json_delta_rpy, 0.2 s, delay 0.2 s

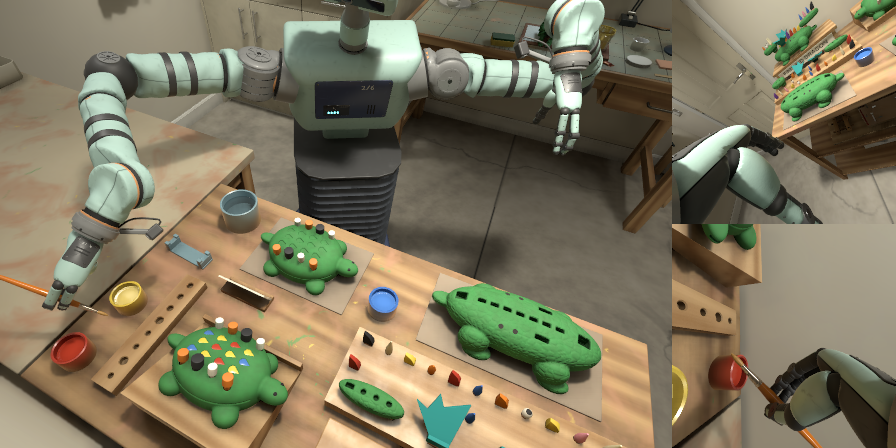R 666 -513 107, 15 -63 -76, 97 -4 23, 8, tips 13 27 105, 20 47 105, 5 48 105. L 411 358 207, 0 0 -100, -100 0 0, 81, tips 13 10 103, 18 -89 104, 3 -90 105. Base. Camera 1004 -112 632, -67 6 -74, 7 100 2

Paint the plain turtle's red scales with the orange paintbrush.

{"right": {"position": {"x": 15.0, "y": -13.7, "z": 3.8}, "rotation": {"roll": -4.2, "pitch": 0.3, "yaw": 2.7}, "grip": 0.00}}
